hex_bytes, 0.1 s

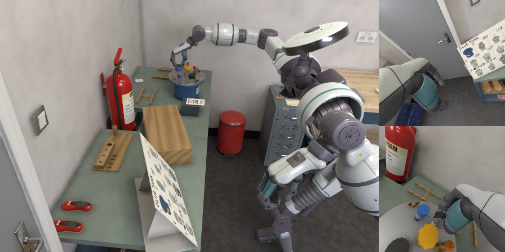R -48 795 1905, -1 100 0, -99 -1 11, 12, tips 21 42 153, 34 73 154, 8 74 154. L 264 624 578, 0 100 0, 95 0 33, 40, tips 21 -27 153, 30 -88 155, 6 -88 154. Base. Camera 1006, 2 56 83, 100 -3 0

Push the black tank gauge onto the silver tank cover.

8007FD7FB800800800FEF7EE75783480D85281A80184C81A800800800800800800A89800800800800800800800800800800800800
